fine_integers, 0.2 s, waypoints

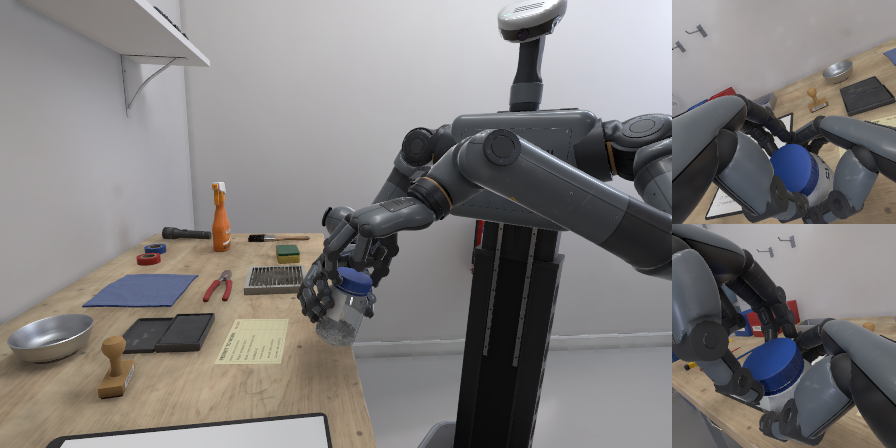R 578 -86 113, 52 67 -53, 85 -45 28, 54, tips 17 13 123, 27 82 125, 6 85 125, -16 85 121. L 571 -82 161, 16 -27 -95, -87 41 -26, 55, tips 16 -10 123, 27 -86 125, 6 -77 124, -13 -40 64. Camera 958 198 339, -76 -62 -21, -63 77 2
57789,-8632,11272,-20599,-14681,-13451,5356,1718,1344,12337,2677,8220,12480,560,8481,12455,-1602,8523,12113,57050,-8227,16086,16282,-26284,4948,5536,1561,-954,12342,2710,-8576,12491,560,-7704,12399,-1317,-4025,6387

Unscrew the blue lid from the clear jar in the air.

57712,-8501,11519,-20556,-14732,-13535,3938,2151,5234,11236,2477,5723,11990,560,7004,12160,-1607,7929,12066,56898,-8339,16086,19789,-23174,4734,3757,1712,-1859,12342,2723,-8313,12506,560,-7564,12396,-1313,-4026,6376
